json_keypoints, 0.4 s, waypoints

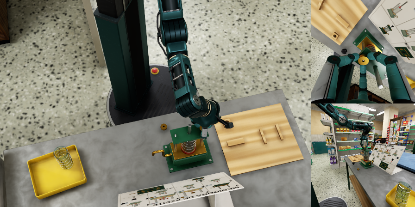R 414 -375 224, 0 0 -100, -63 -78 0, 26, tips 0 -20 151, 19 11 152, -19 11 152. Base. Camera 599 -1050 1668, -23 42 -88, 90 42 -4
{"arm": {"points": [414.2, -375.0, 343.9, 428.2, -357.6, 223.8, 399.3, -393.3, 224.0], "thumb": [0.0, -20.4, 150.8], "index": [18.6, 10.8, 151.9], "middle": [-19.0, 11.0, 151.6]}, "base": [0.0, 0.0, 0.000]}

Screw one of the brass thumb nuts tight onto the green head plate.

{"arm": {"points": [414.0, -375.1, 344.6, 418.7, -360.0, 224.6, 409.4, -389.9, 224.6], "thumb": [0.0, -13.6, 148.7], "index": [6.9, 4.4, 146.9], "middle": [-8.4, 4.7, 146.6]}}
